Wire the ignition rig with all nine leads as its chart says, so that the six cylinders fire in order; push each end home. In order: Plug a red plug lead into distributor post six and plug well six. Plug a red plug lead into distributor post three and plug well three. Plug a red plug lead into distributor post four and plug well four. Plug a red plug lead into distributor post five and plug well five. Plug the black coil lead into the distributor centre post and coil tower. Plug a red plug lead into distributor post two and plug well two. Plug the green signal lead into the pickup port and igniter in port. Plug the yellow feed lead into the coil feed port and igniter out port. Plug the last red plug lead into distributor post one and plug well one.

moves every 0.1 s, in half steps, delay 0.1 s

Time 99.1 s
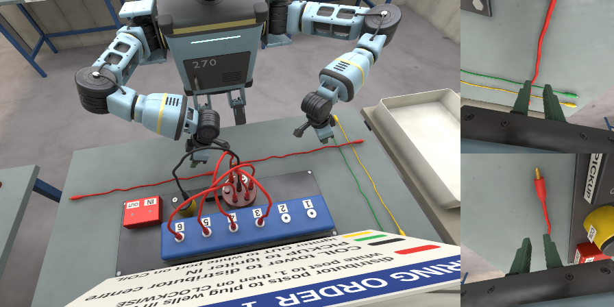C558 R457677350460591493517499401022e409597362 L585676374540591507483500599022e614595420

B500525500
B500529500
B500532500
R502500499 B500534501
B500534501
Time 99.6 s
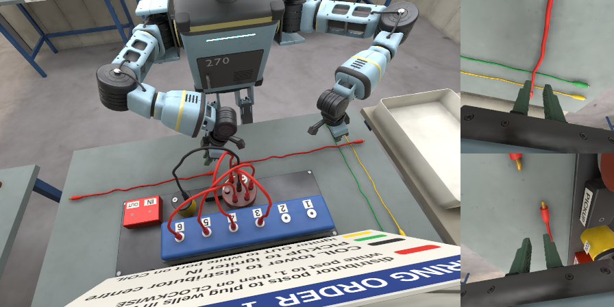C558 R472677353460591493517499401022e425597365 L601677376540591507483500599022e630595423

B501534500
B501533500
B500531500
B500527500
B500522500
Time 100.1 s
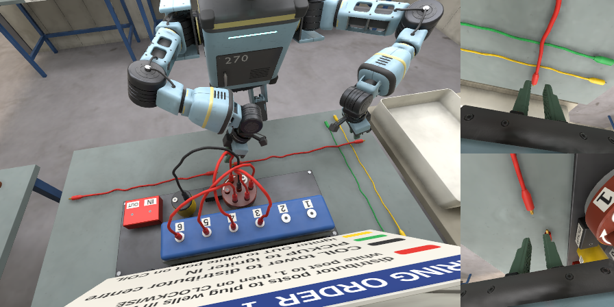C558 R491677355460591493517500402022e443597367 L619677379540591507483500599022e647595426

B500517500
B500512500
hold
hold
hold
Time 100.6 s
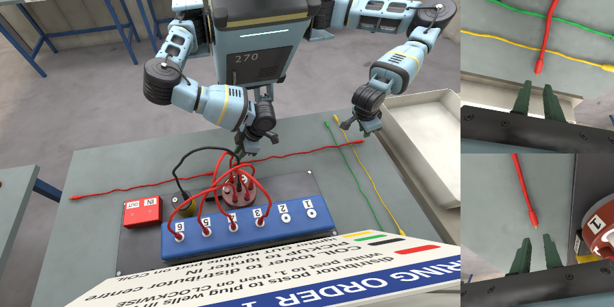C558 R498677356460591492517499402022e448597368 L626677380540592507483500599022e653595426

hold
hold
hold
hold
hold
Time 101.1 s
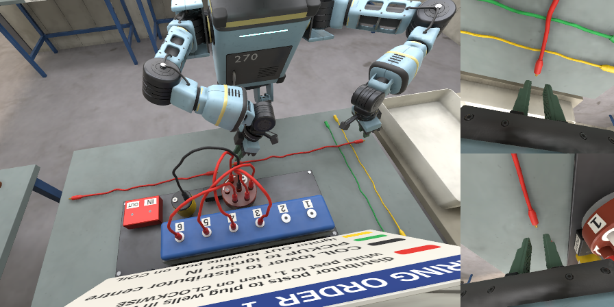C558 R497677356460591492517499402022e448597368 L626677380540591507483500599022e652595426

R501514502498500514500 L502514499502500486500
R503528503494498527500 L504528498505498472500
R503536503494498531500 L504534498506498469500
R503532501495500533500 L504532498506498469500
R502530504494498531500 L503532501506498469500
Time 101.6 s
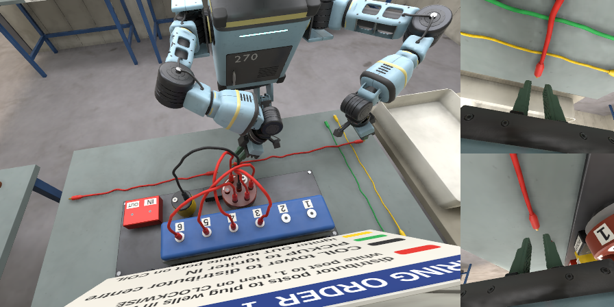C558 R497683357443582489518500402022e463602367 L626682380556582511482500598022e644599415

R503528503494498525500 L502528499504498474500
R503526501496498515500 L500524500503498483500
R500522500499500507500 L500520500501500493500
R500520500 L500520500
R500518500 L500518500500500500500
